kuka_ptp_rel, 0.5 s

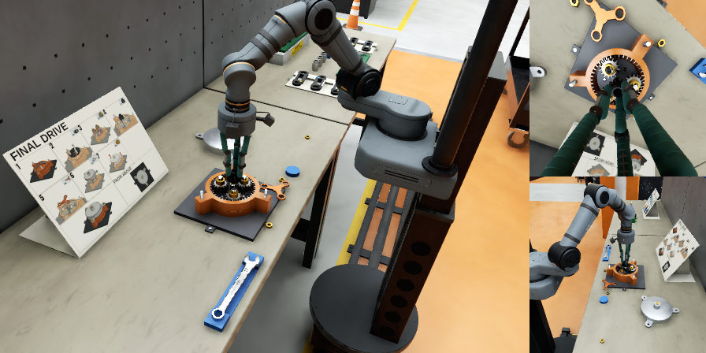R joints 7 -59 37 93 -16 58 -39, 465 296 120, 0 0 -100, -97 26 0, 22. Torso joints 774. Base. Camera 63 1203 818, 26 -77 -58, -92 -37 8

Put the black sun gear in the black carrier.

PTP_REL {A1 -0.14, A2 0.15, A3 0.16, A4 -0.24, A5 -0.03, A6 0.06, A7 -0.02}
GRIP(16.0)
